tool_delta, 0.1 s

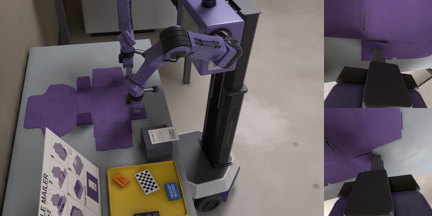R -142 1133 1470, 2 100 8, -4 -8 100, 0. L -92 1126 1184, -5 96 26, -17 -27 95, 0. Base. Camera 1147, 2 68 73, 100 -2 0

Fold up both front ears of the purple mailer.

R503496498501484500500 L501500504499500500501 B500500500
